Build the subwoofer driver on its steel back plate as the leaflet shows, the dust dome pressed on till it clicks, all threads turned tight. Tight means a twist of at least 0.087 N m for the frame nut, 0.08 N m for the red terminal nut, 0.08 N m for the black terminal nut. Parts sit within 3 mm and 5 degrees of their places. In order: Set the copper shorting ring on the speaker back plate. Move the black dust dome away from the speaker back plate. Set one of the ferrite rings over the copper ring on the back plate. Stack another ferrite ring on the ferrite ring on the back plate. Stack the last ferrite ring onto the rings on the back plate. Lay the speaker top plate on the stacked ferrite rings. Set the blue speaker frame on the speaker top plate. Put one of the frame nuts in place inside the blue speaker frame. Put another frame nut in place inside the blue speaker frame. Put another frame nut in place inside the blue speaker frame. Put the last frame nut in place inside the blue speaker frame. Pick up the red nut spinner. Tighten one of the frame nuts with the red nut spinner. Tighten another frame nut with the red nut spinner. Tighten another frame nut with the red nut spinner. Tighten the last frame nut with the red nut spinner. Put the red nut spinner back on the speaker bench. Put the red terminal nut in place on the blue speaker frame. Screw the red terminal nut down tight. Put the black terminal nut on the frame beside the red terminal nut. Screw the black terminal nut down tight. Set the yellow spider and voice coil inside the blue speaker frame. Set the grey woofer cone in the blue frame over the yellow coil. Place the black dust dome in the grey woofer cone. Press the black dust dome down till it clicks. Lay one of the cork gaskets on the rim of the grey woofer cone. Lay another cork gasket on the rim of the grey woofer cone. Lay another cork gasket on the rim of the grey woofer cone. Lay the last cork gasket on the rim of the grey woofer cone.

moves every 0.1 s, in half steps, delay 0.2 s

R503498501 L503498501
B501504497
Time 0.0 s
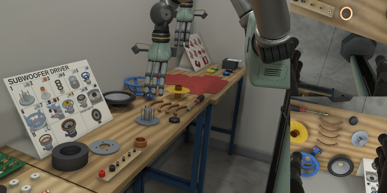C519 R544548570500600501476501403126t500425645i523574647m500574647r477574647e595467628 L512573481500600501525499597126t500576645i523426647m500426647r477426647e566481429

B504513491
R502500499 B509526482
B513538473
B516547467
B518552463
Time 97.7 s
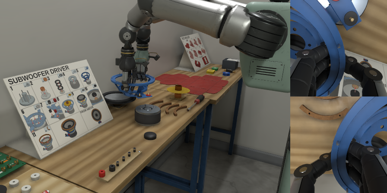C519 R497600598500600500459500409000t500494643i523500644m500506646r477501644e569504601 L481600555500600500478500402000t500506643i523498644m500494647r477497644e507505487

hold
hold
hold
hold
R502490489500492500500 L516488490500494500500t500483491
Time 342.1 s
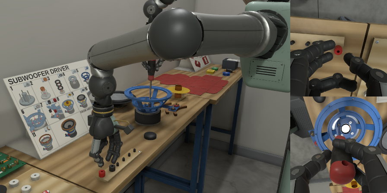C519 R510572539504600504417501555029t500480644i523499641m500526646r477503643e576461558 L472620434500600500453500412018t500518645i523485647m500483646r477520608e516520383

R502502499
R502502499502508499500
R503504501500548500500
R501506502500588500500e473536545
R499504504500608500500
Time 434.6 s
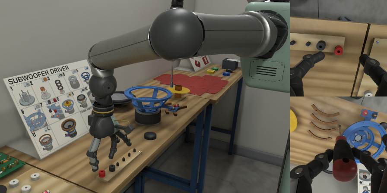C519 R537558572497600497507497400026t500484645i523579644m500528649r477579645e607465604 L472620434500600500453500412056t500544645i523398629m500470647r477398630e516520383

R569576542496400501500t500516493i500499501m500472491r500499500e532566563 Lt500490500
R563586536496406501500e523568556 Lt500489500
R544586523497426503500e506568544 Lt500494499i500501501m500510498r500501500
R525578513499448503500e492560532 Lt500499500i500499500m500501500r500500499
R512562504500472500500e484550522 Lt500498500m500499500r500499499
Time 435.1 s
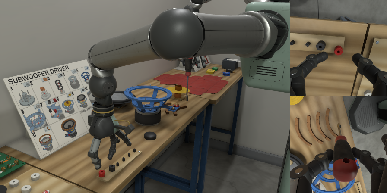C519 R553580582500600492582496443026t500484645i523578645m500528649r477577645e616483621 L472620434500600500453500412038t500531645i523398629m500475646r477398630e516520383

R506546500e482544517 Lt500497500
R502524499
hold
hold
R504498499
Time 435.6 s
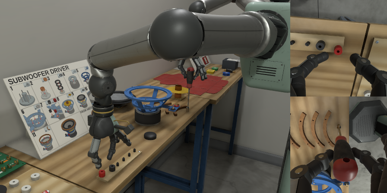C519 R555591582501600492588495453026t500484645i523578645m500528649r477577645e613492625 L472620434500600500453500412036t500529645i523397629m500475646r477397629e516520383

hold
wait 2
R503498501
L505498503
hold
L503496503
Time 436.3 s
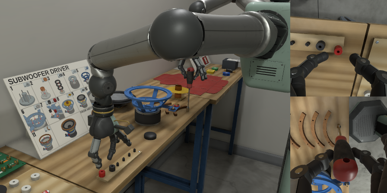C519 R555591582501600492588495453026t500484645i523578645m500528649r477577645e613492625 L472620434500600500453500412036t500528645i523397629m500475646r477397629e516520383

hold
L503498501
hold
R514500510504500501500t500513494m500477493
R533504529513500502500t500511495m500480494
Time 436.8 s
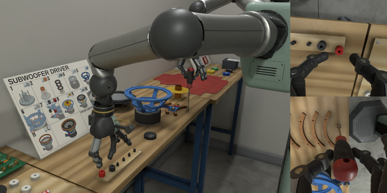C519 R555591582501600492588495453026t500484645i523578645m500528649r477577645e613492625 L472620435500600500453500412036t500528645i523397629m500475646r477397629e516520383

R545510552513500502500t500509497m500482495
R549518570t500508498i500501499m500483496r500501500
R551532582t500507498i500503498m500484496r500503499
R546544581503500501500t500506498i500505497m500485496r500505498e563540519
R544554574503500503500i500507497r500506497e560546516
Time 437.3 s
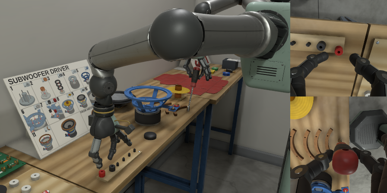C519 R565594597500600499588500453027t500484645i523578645m500528649r477579644e627497629 L472620434500600500453500412036t500528645i523397629m500475646r477397629e516520383

R539562567504500505500i500507497r500507496e563564517
R537570559506500506500t500506499i500506497m500486497r500506496e558576514
R534576552507500508500i500504497m500487497r500506497e556578509
R529578543507500508500t500506498i500504497e546568504
R524576532506500506500r500503498e530554501
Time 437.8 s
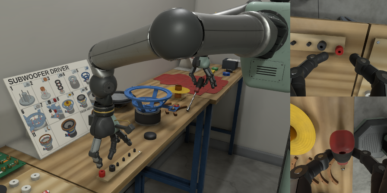C519 R574612615494600502588506453027t500483646i523587640m500528649r477588640e644515633 L472620435500600500453500412036t500528645i523397629m500475646r477397629e516520383

R518566521t500506498i500503498r500502499e515542501
R508550512
R506542506i500502499r500502499
R505538503
R504526501
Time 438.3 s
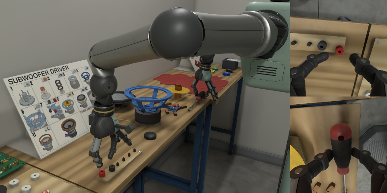C519 R578629620492600505588510453027t500483646i523591638m500528649r477592638e648525633 L472620435500600500453500412036t500528645i523397629m500475646r477397629e516520383

R503512501
hold
hold
hold
Rt500503499m500494499
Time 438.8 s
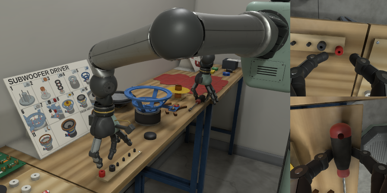C519 R578632620491600505588510453027t500483645i523592637m500527648r477592638e648526633 L472620434500600500453500412036t500528645i523397629m500475646r477397629e516520383

Rt500499500m500499500
Rm500501500
Rt500499500
Rt500499500m500501500
Rt500499500m500502501
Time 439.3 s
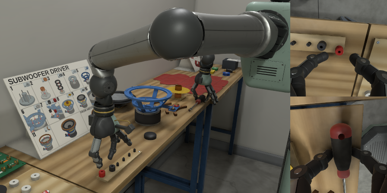C519 R578632620492600505588510453029t500482646i523592637m500528648r477592638e648526633 L472620435500600500453500412036t500528645i523397629m500475646r477397629e516520383

Rt500494500i500501500m500506501
Rt500487499i500505496m500508499r500505496
Rt500485499i500507494m500512499r500508494
Rt500489499i500504496m500512498r500508493
Ri500507494m500511499r500506495
Rt500498500
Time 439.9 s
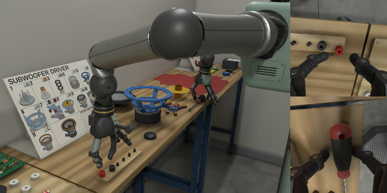C519 R578632621492600505588510453045t500470645i523595636m500533646r477598633e647526633 L472620435500600500453500412036t500528645i523397629m500475646r477397629e516520383

hold
Ri500506494m500503501r500504496
Ri500504496m500502501
Rm500501501
Ri500504496m500500501
Ri500504496m500499501
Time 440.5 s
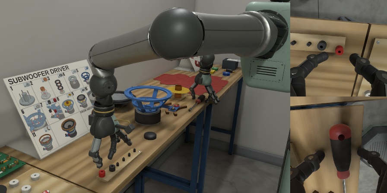C519 R578632621492600505588509453055t500466645i523598633m500539646r477599632e648526633 L472620435500600500453500412036t500528645i523397629m500475646r477397629e516520383

Rm500499501
Rm500498501
hold
Ri500504496m500498501
Rm500497501
hold
Rm500497500
Ri500504496m500496500
hold
Rm500496500 L502496499500514500500
L502494499500536500500
Ri500506494m500496500 L502492499502554499500
Rm500496500 L502492499502562499500
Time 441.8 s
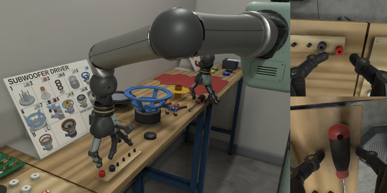C519 R578632620492600505588509453053t500466645i523598633m500537647r477599632e647526633 L472620434500600500442500418036t500528645i523397629m500475646r477397629e516520383

Ri500504496 L500498500500552500500
Ri500504496 L501504502500532500500
L503506501500516500500
Ri500504496
hold
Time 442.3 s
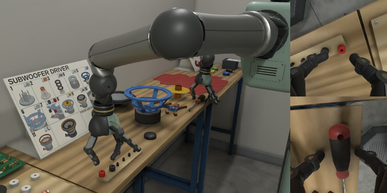C519 R578632620492600505588509453051t500466645i523598633m500535647r477599632e647526633 L472620435501600500415501447036t500528645i523397629m500475646r477397629e516520383

Rm500498500 L502498499
hold
Ri500504496 L496510501501508502500
Rm500499500 L489526504501520502500
L486536503500524500500
L491536503500518500500
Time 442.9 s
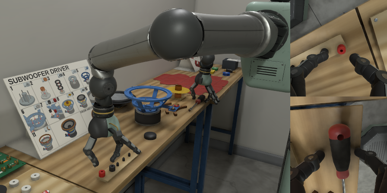C519 R578632620492600505588509453051t500466645i523598633m500535647r477599632e647526633 L471623435500600500412500453036t500528645i523397629m500475646r477397629e515521384

Ri500504496 L496534501500510500500
Rm500499500 L500526500e493516504
L503516501501502502500e498516501
hold
Ri500504496
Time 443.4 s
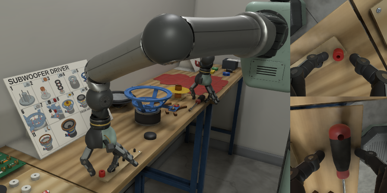C519 R578632621492600505588509453052t500466645i523598633m500536646r477599632e647526633 L469631435500600500408500462036t500528645i523397629m500475646r477397629e512524387

R500500500501500502500 L502498499
Rm500500501
hold
Lt500498500m500501500
Ri500504496 Lt500495500m500504500
Lt500495500
Lt500495500m500504500
Rm500500499 Lt500495500m500504500
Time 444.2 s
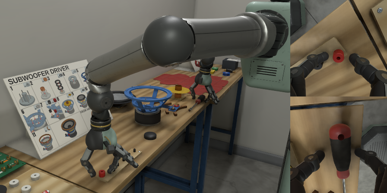C519 R578632621492600505588510453052t500466645i523597634m500536647r477599632e648526633 L469632435499600500408500462032t500526645i523397629m500477646r477397629e512524387

Ri500504497 Lt500495500m500504500
Lt500495500m500504500
Lt500495500m500504500
Ri500504496m500500501 Lt500495500m500504500
Lt500495500m500504500
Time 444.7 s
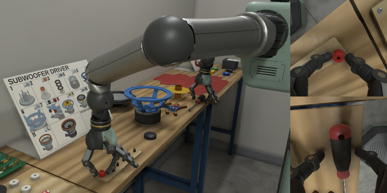C519 R578632621491600505588510453052t500466645i523599633m500536646r477599632e648526633 L469631435499600500408500462019t500519645i523397629m500482646r477397629e512524387

Ri500504497 Lt500498499i500501501m500504499r500501501
Ri500502498 Lt500495498i500504503m500509497r500504504
Ri500504496 Lt500493496i500506505m500513494r500506505
Ri500502498 Li500506505r500506505
Lt500491497i500506505m500513495r500506505
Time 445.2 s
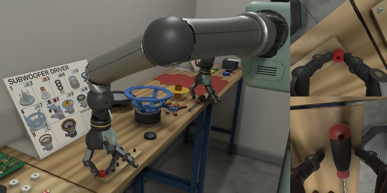C519 R578632621491600505588510453052t500466645i523601631m500536646r477599632e648526633 L469631435499600500408500462015t500517645i523399631m500484647r477399631e512524387

Li500506505r500506505
Li500507505r500506505
Li500507505r500506504
Rm500500501
R502494499 L503492501i500506503r500503502
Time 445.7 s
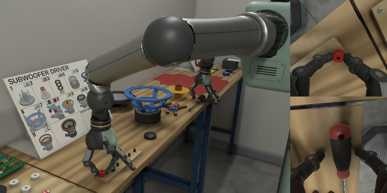C519 R578632621491600505588510453052t500466645i523603629m500536646r477599632e648526633 L469631435499600500408500462014t500516645i523408638m500484646r477408638e512524387

R502474499 L503470503500498500500t500492497i500504502r500504502
R498450501500506500500m500499500 L508444510500496500500
R487436504498530501500 L525428532500492500500i500505502r500503502
R472434511494556500500m500498499 L541424558500488500500r500504502
R456446519491580499500m500497499 L552430578498484501500i500505502
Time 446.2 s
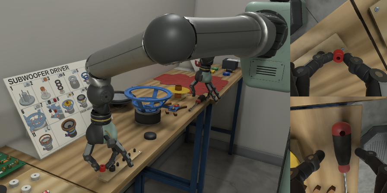C519 R577625621492600505586510449052t500466645i523603629m500536647r477599632e649524633 L471623437499600500408500460014t500516645i523415642m500484646r477415642e514522385

R443460526491594497500m500497500e432474506 L555442589498480501500i500504502r500502501e469466544
R439470525492602496500e425476504 L559450594500478500500r500502501e465454554
R439474525494602496500e427482502 L562456595499476498500e463444565
R438478523494600496500m500499500e425482496 L565460594499476498500e461446579
R437480526495594497500e422476493 L566464596500474500500e464450586
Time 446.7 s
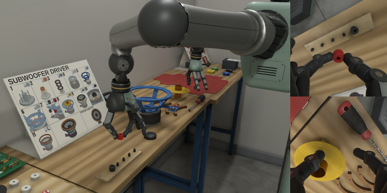C519 R563613627496600502521503402049t500466645i523603629m500533647r477599632e633518634 L485607461499600500417499445014t500516645i523422645m500484646r477418644e506511397

R444486523497572497500e432482491 L564468597502474499500e471446594
R453488518499550498500e444492491 L565470598502472499500e475452601
R478494510502524499500 L565474598500472500500e477468607
R496496501 L566478600500474500500e480480610
R502496499500500500500 L568480602503474501500e490480613
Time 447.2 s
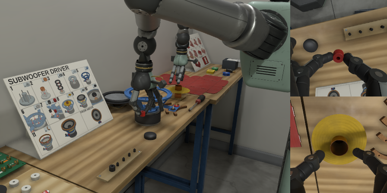C519 R548609633500600499455499411048t500466645i523603629m500532647r477599632e618515632 L503598488500600500433499426014t500516645i523422645m500484646r477419644e499498424

L568482602503474501500e504466619
R501498497 L566486602502474499500e514466622
L563490599502476499500e518482616
L566496600502480499500e523498617
L564504597502482499500
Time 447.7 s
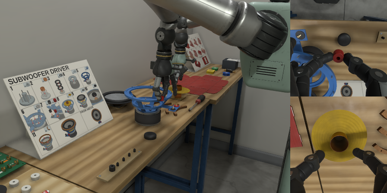C519 R548609633500600499454500411048t500466645i523603629m500532647r477599632e618514632 L522593517500600499453499412014t500516645i523422645m500484646r477419644e500491457

L557516588502484499500
L547530571502488499500
L527540535
L510540509503498501500
L501526497
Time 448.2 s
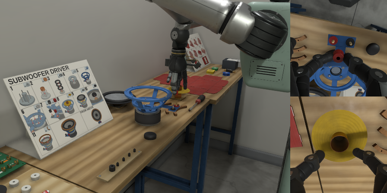C519 R548609633500600499454500411048t500466645i523603629m500532647r477599632e618515632 L537598541500600499466499406014t500516645i523422645m500484646r477419644e506497481

hold
hold
L501498497500500500500
hold
L499498498
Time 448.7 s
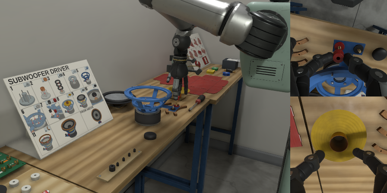C519 R548609633500600500454500411048t500466645i523603629m500532647r477599632e618515632 L537603541500600500466500406014t500516645i523422645m500484646r477419644e506499482

hold
hold
R501498496 L501498496
R498498494 L500498494
R498496494
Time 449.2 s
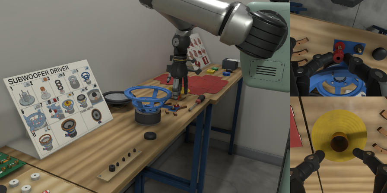C519 R548609633500600499454500411048t500466645i523603629m500532647r477599632e618515632 L537603541500600500466500406014t500516645i523422645m500484646r477419644e506499482

hold
hold
L501510496504500501500
L502520493508498499500e490512489
L502514493
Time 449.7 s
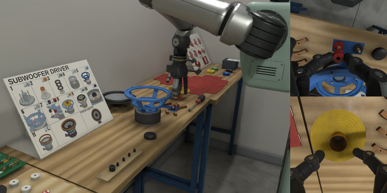C519 R548609633500600499454500411048t500466645i523603629m500532647r477599632e618515632 L537604541500600501466501406014t500516645i523422645m500484646r477419644e505500481

hold
L503500497
hold
hold
hold
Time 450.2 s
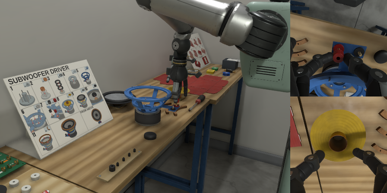C519 R548609633500600499454500411048t500466645i523603629m500532647r477599632e618514632 L537606540500600503467503406014t500516645i523422645m500484646r477419644e505500480

L501506496
L501512496501500497500
L501514497
L499512498
L501508497
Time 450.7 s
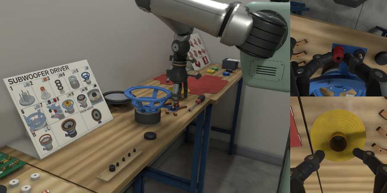C519 R548609633500600499454500411048t500466645i523603629m500532647r477599632e618514632 L537608540502600504467504406014t500516645i523422645m500484646r477419644e504502480

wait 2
Lt500494498m500510497r500501500
Lt500498499m500503499
Lt500501500m500499500r500499500
Lr500499500
Lt500501500
Lt500501500m500499500
L501500497501500504500
L504498499501504521500
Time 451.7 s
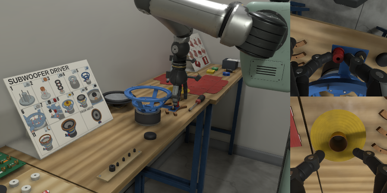C519 R548609633500600499454500411048t500466645i523603629m500532647r477599632e618514632 L537609540502600504467504406018t500518645i523422645m500483646r477419644e504503480

L508496499502506537500
L509494501505506545500m500501500
L508496499505506545500e574466581
L504498499503504528500e562466557
R501498496 L501498497501500510500
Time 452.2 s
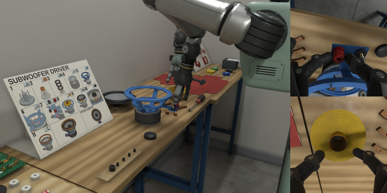C519 R548609633500600499454500411048t500466645i523603629m500532647r477599632e618515632 L538609540475597506464496407020t500519645i523422645m500482646r477419644e516497496

L499498496501500502500t500498499e511492507
Lt500497499
hold
hold
Lt500498499
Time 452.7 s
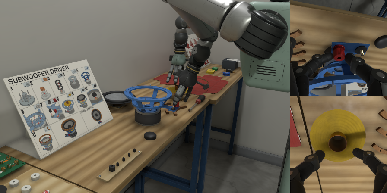C519 R547609632500600500454500411048t500466645i523603629m500532647r477599632e617514632 L538609540466594507463494407019t500519645i523422645m500483646r477419644e520494499

hold
L501498491
L500496481
L507498483500498500500
L524502490t500500501m500503499
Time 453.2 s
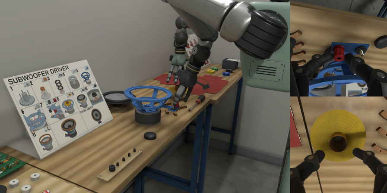C519 R548609633500600499454500411048t500466645i523603629m500532647r477599632e618515632 L538609540467594507463494407019t500518644i523422645m500482647r477419644e520494498

L522504503m500505498
L499504517t500502501i500497499r500498498
L477502518i500487493m500501500r500489493
L464498506i500486492m500499501r500487492
L473496494i500487492r500489493
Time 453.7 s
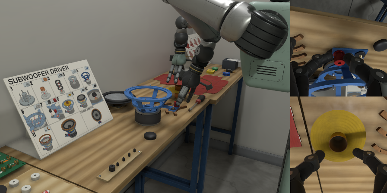C519 R548609632500600499454500411048t500466645i523603629m500532647r477599632e618514632 L540610540467594506464493407019t500520645i523421645m500483646r477418644e521495500

L501494478i500492494r500493495
L526494477i500492494r500493495
L540498487i500493495r500494495e517498518
L528502503m500504498e517502520
L500504519r500499499e505506509
